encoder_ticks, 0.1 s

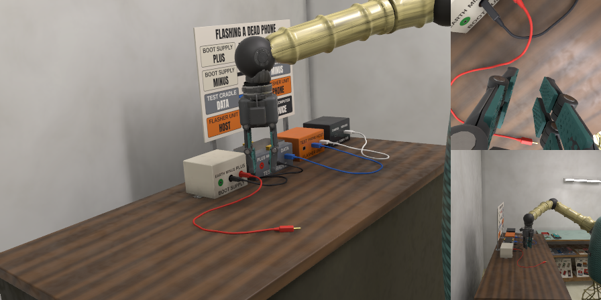R joints 118 38 68 111 -71 -79 117, 675 -95 99, 0 0 -100, -76 -65 0, 32. Torso joints 624. Base. Camera -106 685 400, 74 -63 -24, -67 -74 -8
3386,2480,2819,3312,1237,1151,3374,32,624,0,0,2048

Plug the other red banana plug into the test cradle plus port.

3403,2464,2805,3339,1253,1173,3578,32,623,0,0,2048
